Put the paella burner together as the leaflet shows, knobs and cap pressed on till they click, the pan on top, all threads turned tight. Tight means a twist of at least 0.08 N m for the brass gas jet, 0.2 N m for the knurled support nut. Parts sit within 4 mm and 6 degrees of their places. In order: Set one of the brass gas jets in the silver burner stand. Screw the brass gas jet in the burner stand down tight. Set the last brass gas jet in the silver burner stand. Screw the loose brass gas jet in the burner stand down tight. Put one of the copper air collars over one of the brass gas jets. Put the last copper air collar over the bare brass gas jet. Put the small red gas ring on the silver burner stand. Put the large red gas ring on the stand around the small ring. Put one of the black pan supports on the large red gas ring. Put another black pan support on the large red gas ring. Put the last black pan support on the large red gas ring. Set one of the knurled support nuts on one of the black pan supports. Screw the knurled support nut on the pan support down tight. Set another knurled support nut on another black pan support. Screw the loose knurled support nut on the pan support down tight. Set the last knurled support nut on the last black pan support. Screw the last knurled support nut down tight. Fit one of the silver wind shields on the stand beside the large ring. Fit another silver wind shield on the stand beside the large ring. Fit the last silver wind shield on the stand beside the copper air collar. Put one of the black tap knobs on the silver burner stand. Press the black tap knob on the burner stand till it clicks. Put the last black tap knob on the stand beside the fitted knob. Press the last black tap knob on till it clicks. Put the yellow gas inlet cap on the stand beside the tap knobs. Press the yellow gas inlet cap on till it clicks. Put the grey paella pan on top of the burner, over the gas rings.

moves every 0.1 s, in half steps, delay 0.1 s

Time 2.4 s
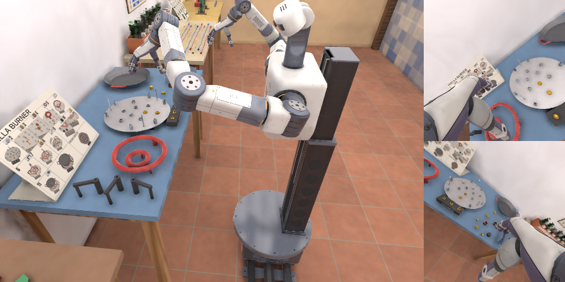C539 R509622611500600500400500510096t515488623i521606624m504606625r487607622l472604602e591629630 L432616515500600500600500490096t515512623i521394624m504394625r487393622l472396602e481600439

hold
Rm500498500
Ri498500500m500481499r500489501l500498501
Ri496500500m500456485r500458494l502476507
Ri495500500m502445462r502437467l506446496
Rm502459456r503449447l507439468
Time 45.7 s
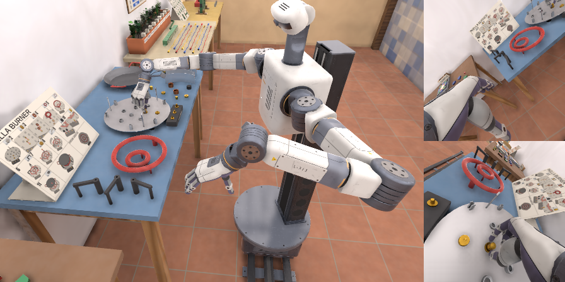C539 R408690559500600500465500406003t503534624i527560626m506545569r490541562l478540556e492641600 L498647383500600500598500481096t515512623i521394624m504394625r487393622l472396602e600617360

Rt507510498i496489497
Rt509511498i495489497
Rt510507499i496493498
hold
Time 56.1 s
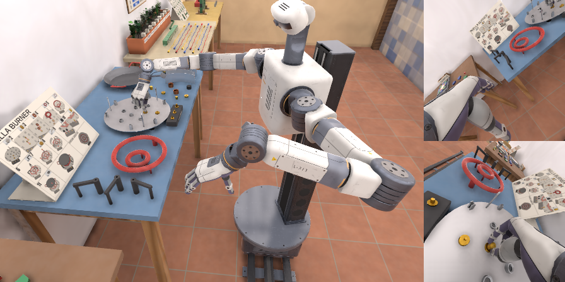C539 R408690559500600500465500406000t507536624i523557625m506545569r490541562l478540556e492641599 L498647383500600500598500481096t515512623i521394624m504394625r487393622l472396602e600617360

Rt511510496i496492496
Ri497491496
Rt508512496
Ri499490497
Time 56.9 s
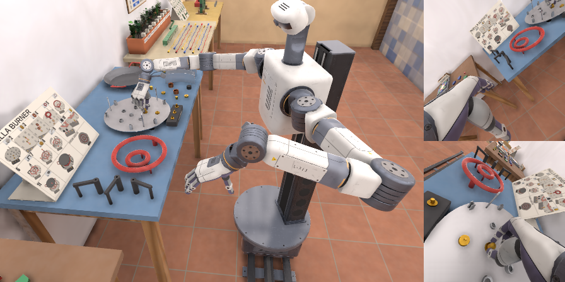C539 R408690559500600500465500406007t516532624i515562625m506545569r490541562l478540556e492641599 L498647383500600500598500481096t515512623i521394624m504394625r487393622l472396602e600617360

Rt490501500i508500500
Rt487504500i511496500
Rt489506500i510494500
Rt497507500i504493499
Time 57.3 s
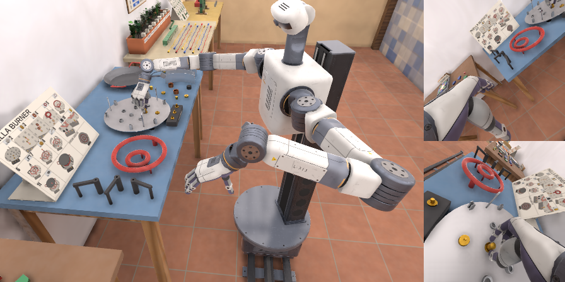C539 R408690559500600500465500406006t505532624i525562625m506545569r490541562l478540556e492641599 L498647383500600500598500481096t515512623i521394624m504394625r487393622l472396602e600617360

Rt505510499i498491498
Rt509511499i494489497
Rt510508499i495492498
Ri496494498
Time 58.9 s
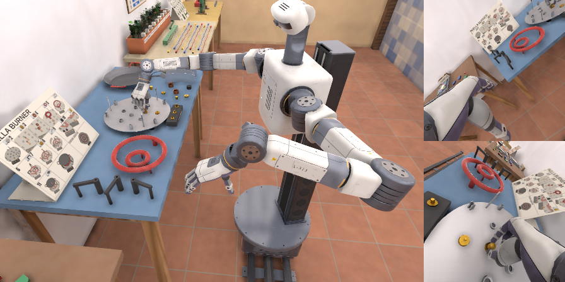C539 R408690559500600500465500406009t515530624i516564625m506545569r490541562l478540556e492641599 L498647383500600500598500481096t515512623i521394624m504394625r487393622l472396602e600617360

Rt490503500i510497500
Rt489506500i510495500
Rt495507500i506494500
Rt502509499i500492499
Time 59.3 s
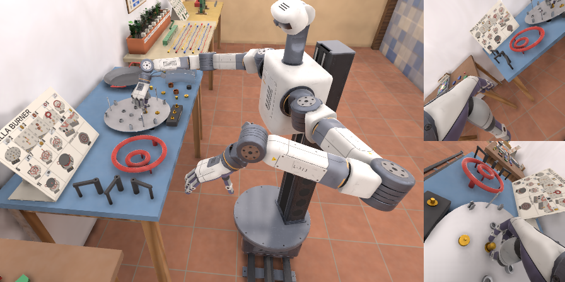C539 R408690559500600500465500406004t503534624i527560625m506545569r490541562l478540556e492641599 L498647383500600500598500481096t515512623i521394624m504394625r487393622l472396602e600617360

Rt508511498i495489497
Rt509511498i494489497
Rt509507499i496494498
hold
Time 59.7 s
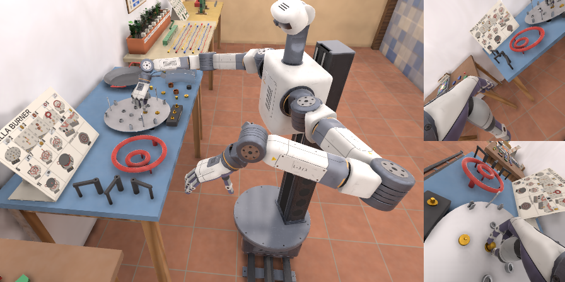C539 R408690559500600500465500406000t505538624i524555625m506545569r490541562l478540556e492641600 L498647383500600500598500481096t515512623i521394624m504394625r487393622l472396602e600617360

Rt509507499
hold
Rt509508498
Ri497493497
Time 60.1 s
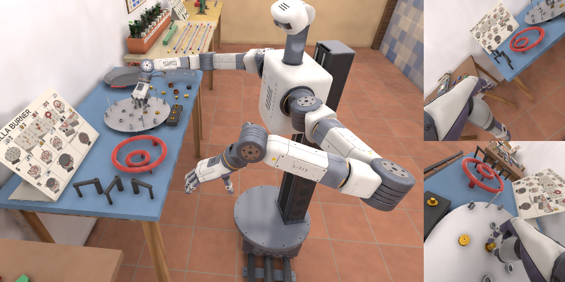C539 R408690559500600500465500406000t506537624i524556625m506545569r490541562l478540556e492641600 L498647383500600500598500481096t515512623i521394624m504394625r487393622l472396602e600617360

hold
hold
Rt508509498i498493497
Rt504509497i500494497
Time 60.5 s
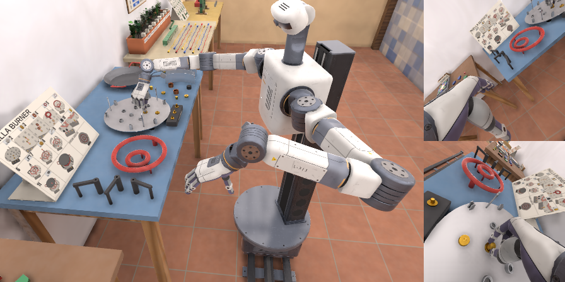C539 R408690559500600500465500406001t508535625i522557625m506545569r490541562l478540556e492641599 L498647383500600500598500481096t515512623i521394624m504394625r487393622l472396602e600617360

Rt499502499i502500499
Rt496498499i503504500
Rt498497499
Rt502496500i498505501
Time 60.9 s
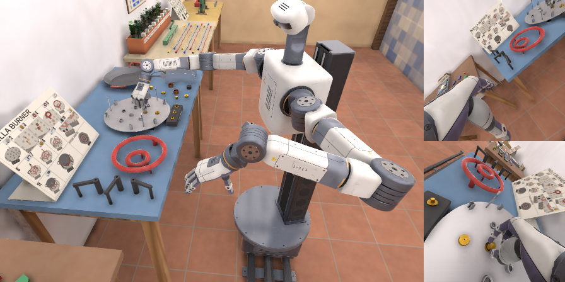C539 R408690559500600500465500406003t506534624i525559625m506545569r490541562l478540556e492641599 L498647383500600500598500481096t515512623i521394624m504394625r487393622l472396602e600617360

Rt506496500i494504500
Rt509497500i492503500
Rt499500500i501500500
Rt501500500i499500500m500499503r500500501l500500501
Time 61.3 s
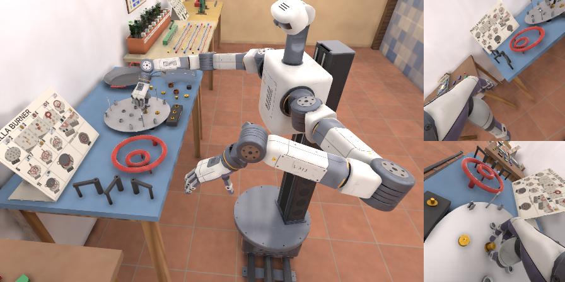C539 R408690559500600500465500406009t513530624i519564625m506545569r490541562l478540556e492641599 L498647383500600500598500481096t515512623i521394624m504394625r487393622l472396602e600617360

Rt502499501i497500500m500499505r500499503l500500502
hold
R500502500500498500500i497501500
R500502500500496500500r500500501l501499502
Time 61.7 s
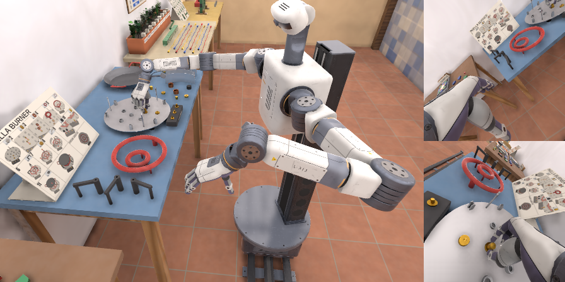C539 R408690559500600500465500406010t514529625i516564625m506544574r491540565l478540558e492641599 L498647383500600500598500481096t515512623i521394624m504394625r487393622l472396602e600617360

R500504500500494500500i499500500
R499504502500494500500
R499504502500494500500
R499502502500492500500
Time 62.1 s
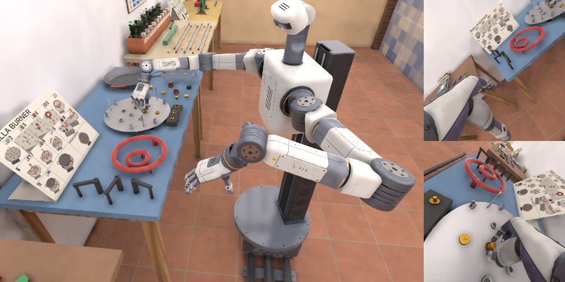C539 R408691559500600500469500405010t515529625i515565625m506544574r491540566l479539560e491641598 L498647383500600500598500481096t515512623i521394624m504394625r487393622l472396602e600617360

R500502500
hold
hold
R500500500
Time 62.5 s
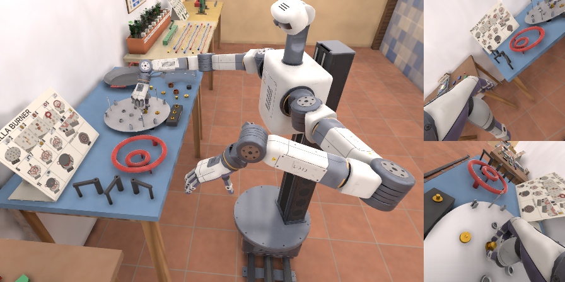C539 R407691559500600500472500404010t515529625i515565625m506544574r491540566l479539560e491641597 L498647383500600500598500481096t515512623i521394624m504394625r487393622l472396602e600617360

hold
Rt500506500i500495500
Rt501507500
Ri501494500
Ri500498499
Rt500508497i501492497r500500499l500500499
Rt501515495i502486495m500500497r500500497l500500497
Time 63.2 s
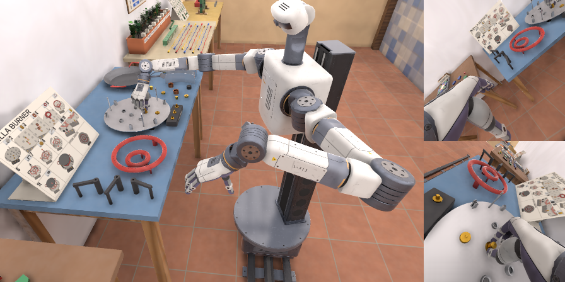C539 R407691559500600500472500404003t515534625i515561625m506544574r491540566l479539559e491641597 L498647383500600500598500481096t515512623i521394624m504394625r487393622l472396602e600617360

Rt502520492i503481493
Rt502519493m500500497r500500497l501500497
Rm500500497r500500497l501501498
Rm500500497l501501498
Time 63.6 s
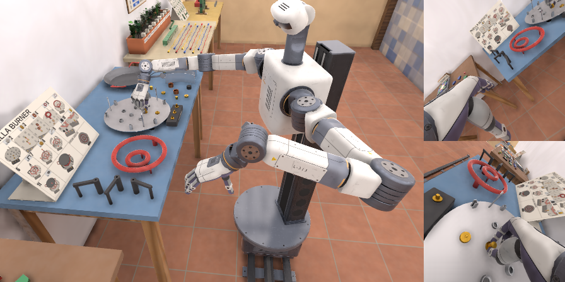C539 R407691559500600500472500404002t515535624i516560625m507544570r491540562l479539556e491641597 L498647383500600500598500481096t515512623i521394624m504394625r487393622l472396602e600617360

Rm500500497r499500497l500500498
hold
R500500500500516500500m500500497r500500497l500500498
R500500500501552498500
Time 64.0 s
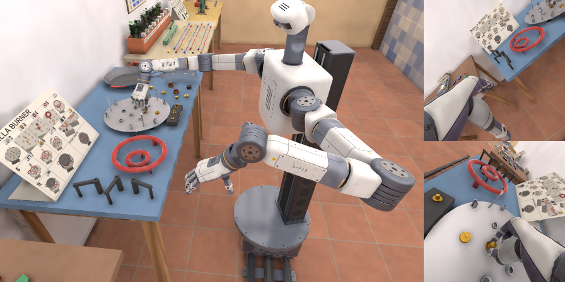C539 R407691559500600500468500405002t515535624i516559625m507544567r490540559l479540553e491641598 L498647383500600500598500481096t515512623i521394624m504394625r487393622l472396602e600617360

R500500500500582500500
R502500501500592500500m500500497r500501499l500501499
R500500503499590502500
R500500500500586500500
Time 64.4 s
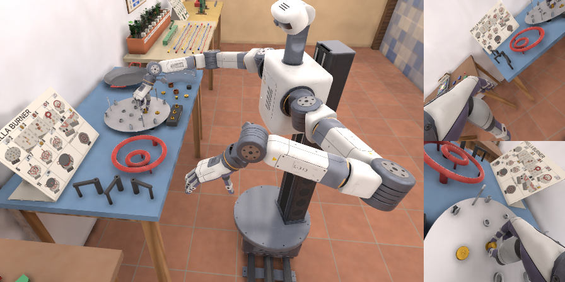C539 R408691559500600500421500438002t513535624i516559625m507544564r491540557l479541552e500640609 L498647383500600500598500481096t515512623i521394624m504394625r487393622l472396602e600617360

R500500500500586500500t504519493m500501499r499501499l500501499e511512508
R499500502500586500500e503538490
R499500502500564500500
R499498502500530500500t505519493r500502499
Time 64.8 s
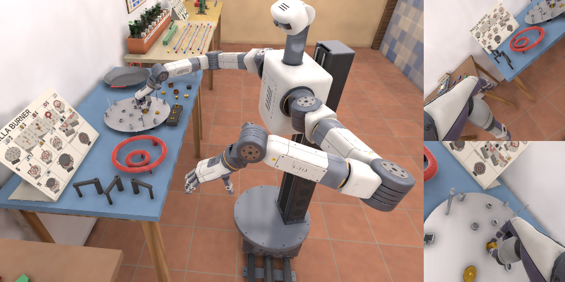C539 R407691559500600500400500490002t514535624i516559625m507545563r490541557l478542551e501645609 L498647383500600500598500481096t515512623i521394624m504394625r487393622l472396602e600617360

hold
hold
R499500502500532500500
R500500500500564500500
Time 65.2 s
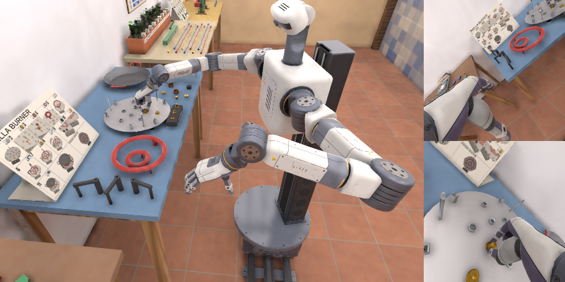C539 R407691559500600499400500498002t515535625i516559625m507545563r490543556l478542551e500645608 L498647383500600500598500481096t515512623i521394624m504394625r487393622l472396602e600617360

R500500500501582498500
R500500500501578498500
R500500500500550500500
R502500501500520500500
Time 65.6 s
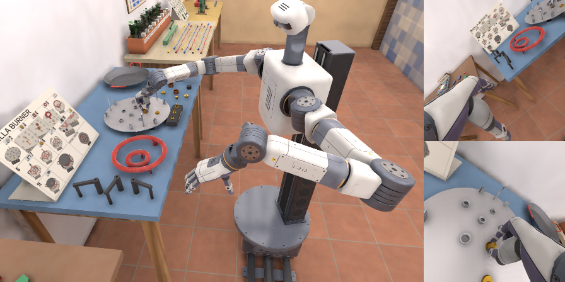C539 R407691559499600500412500547002t514535624i516559625m507545563r490543556l478542551e495648601 L498647383500600500598500481096t515512623i521394624m504394625r487393622l472396602e600617360

hold
hold
hold
R500500500500518500500
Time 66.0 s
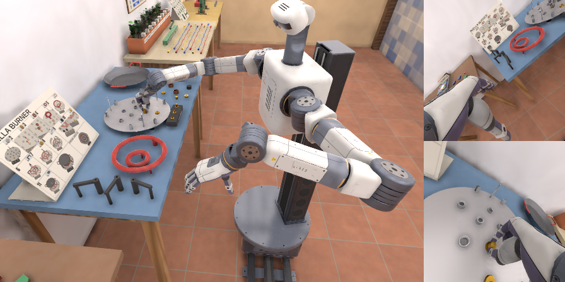C539 R407691559499600500412500548002t515535624i516559625m507545563r490543556l478542551e495648600 L498647383500600500598500481096t515512623i521394624m504394625r487393622l472396602e600617360

R500500500500536500500
R500500500498544499500
R502500501500542497500
R502500501501528498500
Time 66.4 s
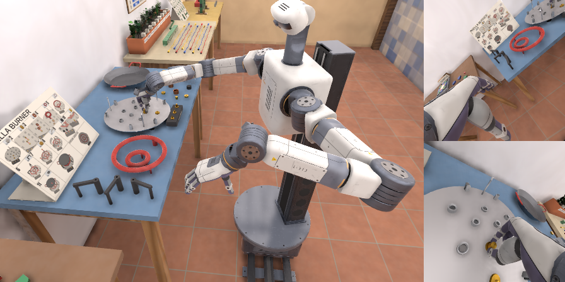C539 R407691559500600499428500569002t514535624i516559625m507545563r490543556l478542551e491649594 L498647383500600500598500481096t515512623i521394624m504394625r487393622l472396602e600617360

hold
hold
hold
R500500500500522500500
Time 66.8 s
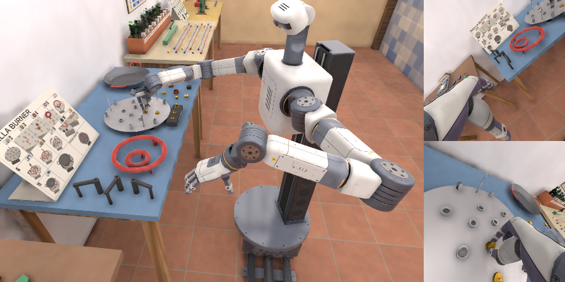C539 R407691559500600500431500573002t514535624i516559625m507545563r490543556l478542551e491649593 L498647383500600500598500481096t515512623i521394624m504394625r487393622l472396602e600617360

R500500500500546500500t505520493i503484494
R500500500498560499500
R502500501498556499500
R502500501500538500500
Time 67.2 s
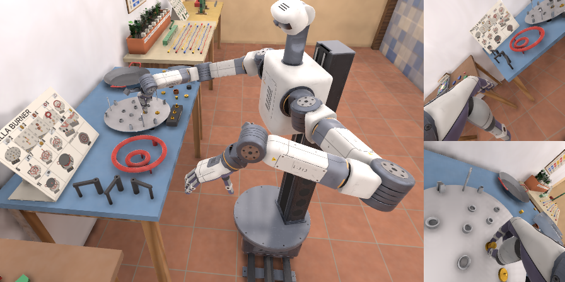C539 R407691559499600499464500593002t513535624i517559625m507545563r490543556l478542551e486650583 L498647383500600500598500481096t515512623i521394624m504394625r487393622l472396602e600617360

hold
hold
Rt508520492
hold
Rt504510497i500492497
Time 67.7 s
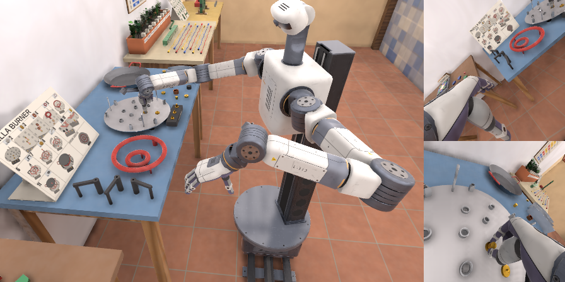C539 R407691559499600500467500594002t513535624i517559625m507545563r490543556l478542551e486650581 L498647383500600500598500481096t515512623i521394624m504394625r487393622l472396602e600617360

Rt499500500i500499500
Rt500498500i500502500
Rt500496500i500504500
Rt501491500i499509500m500500502r500499502l500499501
Rt502492500i499509500m500499506r500497503l501497503
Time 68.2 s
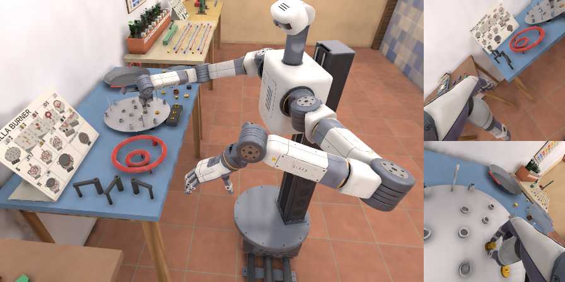C539 R408691559499600500467500594007t512531624i517562625m507545563r490543556l478542551e486650581 L498647383500600500598500481096t515512623i521394624m504394625r487393622l472396602e600617360

Rt502496500i499504500r500498506l500499504
Rm499500506r500499504l500499503
Rt501501500i499499500m499500505l500500502
Rm500499504r500500502l500500503
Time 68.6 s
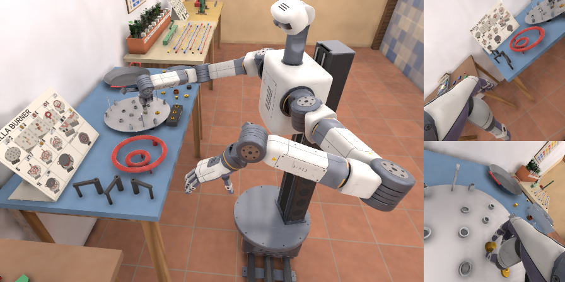C539 R408691559499600500467500594016t514525625i516568625m506544571r490540561l478540555e486650581 L498647383500600500598500481096t515512623i521394624m504394625r487393622l472396602e600617360

Rm500499503
Rm500500502r500500502l500500503
Rr500500502
R500494500500498500500t500497500i500503500r500500502l501500501
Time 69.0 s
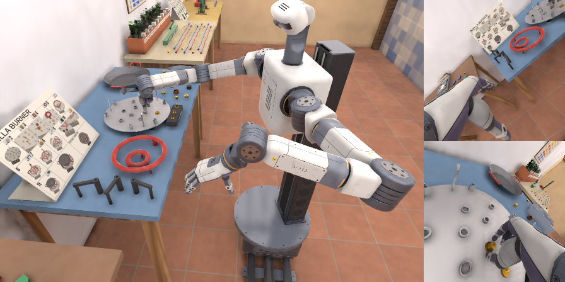C539 R408691559499600500467500594015t515526625i515568625m506543574r490540564l478540559e486650581 L498647383500600500598500481096t515512623i521394624m504394625r487393622l472396602e600617360

R508472503500492500500r500500502l501500501
R518448506500484500500i500502500e507476538
R530446513500474500500
R541458516500466500500
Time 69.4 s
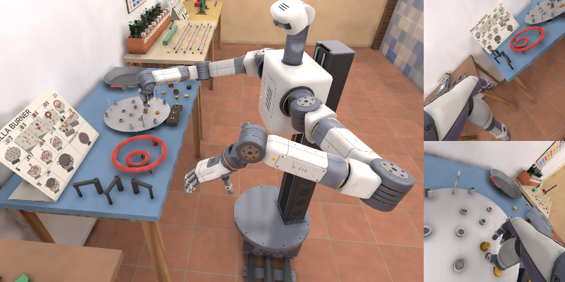C539 R412682561499600500454500589019t515523625i515571625m506544574r490540566l479539559e487646588 L498647383500600500598500481096t515512623i521394624m504394625r487393622l472396602e600617360

R545476517500462500500
R545486517500462497500
R545494517500462497500
R545496517500460500500
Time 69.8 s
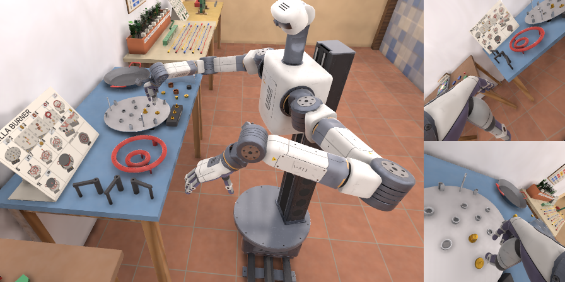C539 R420679563500600500435500576019t515523625i515571625m506544574r490540566l479539559e496646602 L498647383500600500598500481096t515512623i521394624m504394625r487393622l472396602e600617360

R545500517500460500500
R545502517500462500500
R545502517498462499500
R543502516498462499500
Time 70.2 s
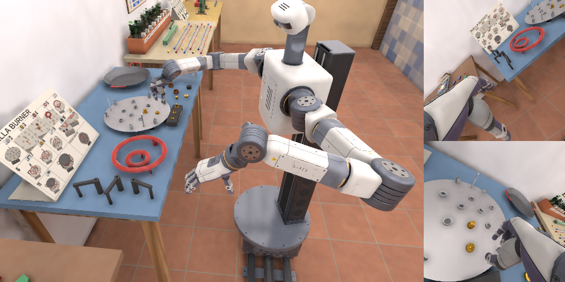C539 R431680567500600500414500552019t515523625i515571625m506544574r490540566l479539560e506644614 L498647383500600500598500481096t515512623i521394624m504394625r487393622l472396602e600617360

R543502516500460500500
R544504518500460500500
R543502520500462500500
R541502522498462499500
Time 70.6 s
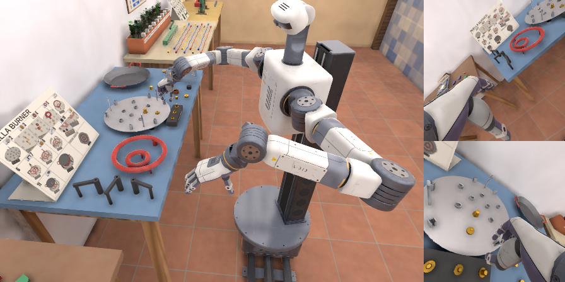C539 R439680571500600500403500526019t515523625i515571625m506544574r490540566l479539559e519640625 L498647383500600500598500481096t515512623i521394624m504394625r487393622l472396602e600617360

R540504523498462499500
R539504525500460500500
R537502528500460500500
R535502534500462500500
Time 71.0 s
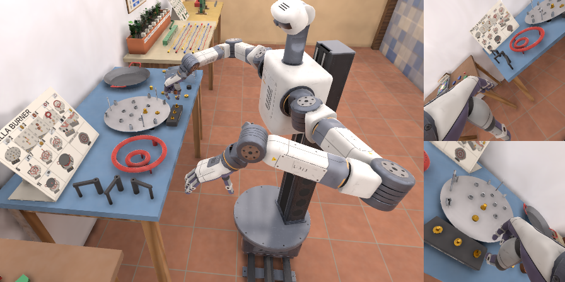C539 R447681576500600500400500498019t515523625i515571625m506544574r490540566l479539560e532632632 L498647383500600500598500481096t515512623i521394624m504394625r487393622l472396602e600617360

R530504540498462499500
R525506547498462499500
R509506564500462500500
R491506584500466500500
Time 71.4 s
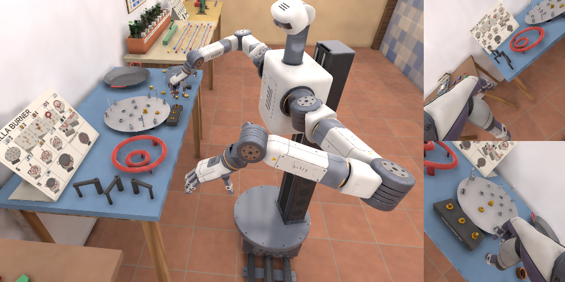C539 R451682585500600500403500475019t515523625i515571625m506544574r490540566l479539559e543622636 L498647383500600500598500481096t515512623i521394624m504394625r487393622l472396602e600617360

R472508597500474500500
R460510598500480500500
R464520581500486500500
R473526555500490500500
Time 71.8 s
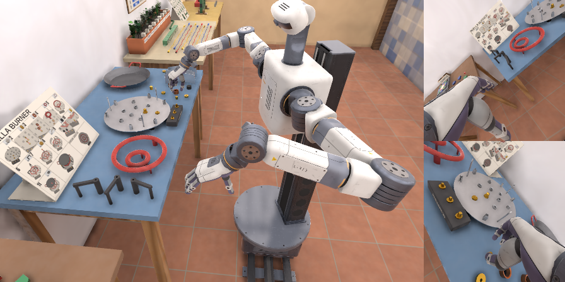C539 R445685605500600500408500460019t515523625i515571625m506544574r490540566l479539560e544621636 L498647383500600500598500481096t515512623i521394624m504394625r487393622l472396602e600617360

R489520527
R497508510502498501500
R500500500
hold
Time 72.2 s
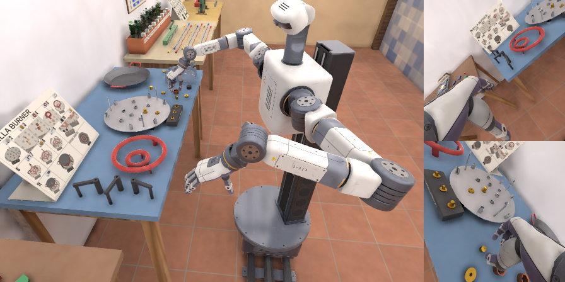C539 R444686607500600500409500459019t515523625i515571625m506544574r490540566l479539559e543623636 L498647383500600500598500481096t515512623i521394624m504394625r487393622l472396602e600617360

hold
hold
R501516498
R504534498
R503546500498500499500
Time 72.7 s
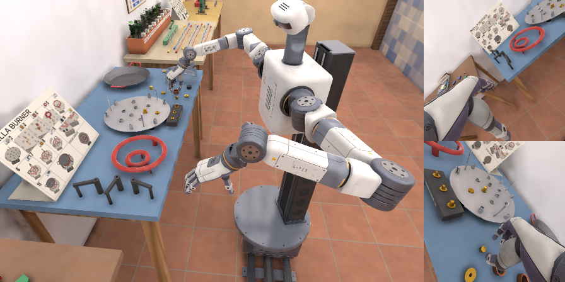C539 R444688607500600500409500459019t515523625i515571625m506544574r490540566l479539560e543623636 L498647383500600500598500481096t515512623i521394624m504394625r487393622l472396602e600617360

R500544500
R500538500
R502528501
R500514500
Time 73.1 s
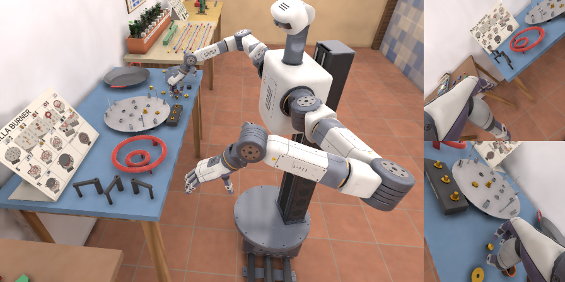C539 R444697607500600500409500459019t515523625i515571625m506544574r490540566l479539560e542625636 L498647383500600500598500481096t515512623i521394624m504394625r487393622l472396602e600617360

hold
hold
hold
Rt501506500i500496500
hold
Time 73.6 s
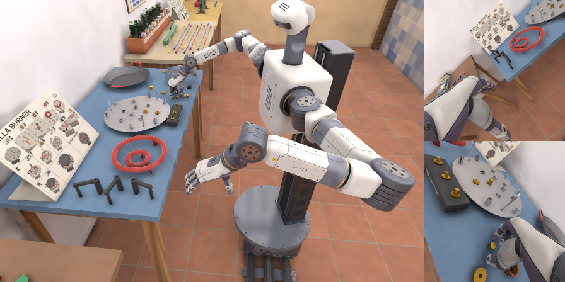C539 R444698607500600500409500459016t515526625i515569625m506544574r490540566l479539560e541625636 L498647383500600500598500481096t515512623i521394624m504394625r487393622l472396602e600617360

Rt500506500i500496500
Rt500505500i500496500
Rt500504500i500496500
Rt500504500i500496500
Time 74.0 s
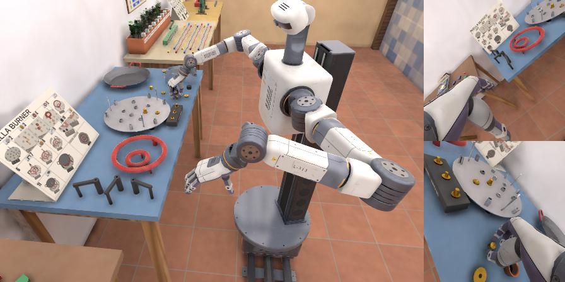C539 R444698607500600500409500459008t515531625i515565625m506544574r490540566l479539560e541625636 L498647383500600500598500481096t515512623i521394624m504394625r487393622l472396602e600617360

Rt500505500i500495500
Rt499505500i500495500
Rt500503500i500497500
Rt501505498i501495498
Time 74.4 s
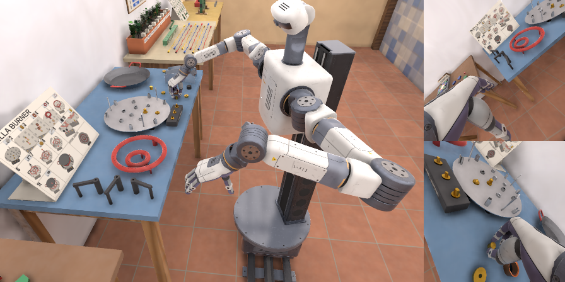C539 R444698607500600500409500459004t515534625i515562626m506544574r490540566l479539560e541625636 L498647383500600500598500481096t515512623i521394624m504394625r487393622l472396602e600617360

R500500500t502511496i502490496m500500497r500500497l500500498
Rt501515495i502486495
Rt501514495m500500497r500500497l501500497
Rm500500497r500500497
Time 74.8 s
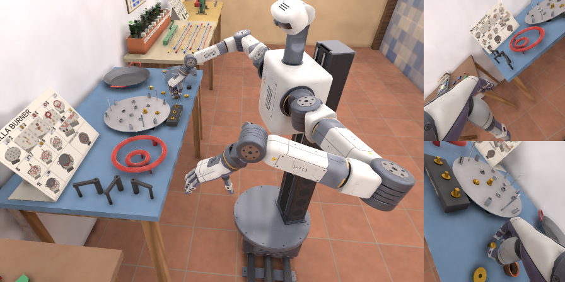C539 R444698607500600500409500459002t515535624i515561625m506544571r490540563l479540557e541625636 L498647383500600500598500481096t515512623i521394624m504394625r487393622l472396602e600617360

Rm500500497l501501498
Rm500500497r500500497l500500498
hold
R500496500m500500497r500500497l500500498
R500472497500496500500
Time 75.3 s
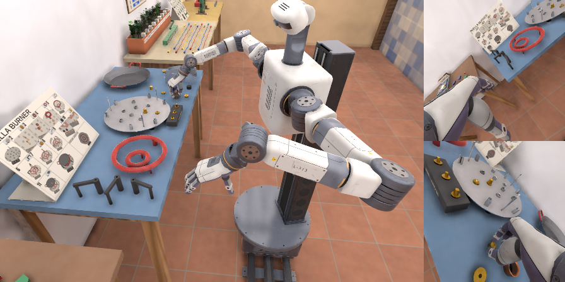C539 R444698607500600500409500459002t515535624i515561625m506544568r490540560l479540555e541625636 L498647383500600500598500481096t515512623i521394624m504394625r487393622l472396602e600617360

R496446492500492500500m500500497r500501498l500501498
R490430480500482500500
R487434468500470500500m500501497r499501499l500501498
R483448459500462500500
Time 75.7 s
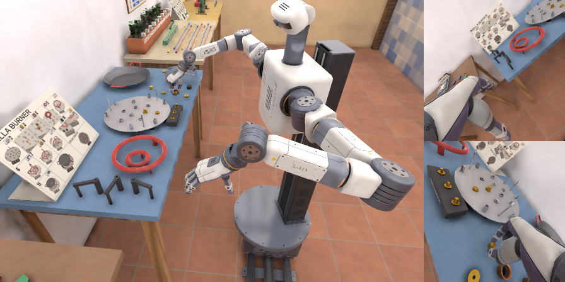C539 R443687604500600500413500451002t515536624i515561625m506544564r490541557l478541552e540625635 L499647383500600500598500481096t515512623i521394624m504394625r487393622l472396602e600617360

R484466458500462500500r500501499l500501499
R484478458500462500500e462522487
R484482458500462500500e453520482
R482488458500462500500r499501499
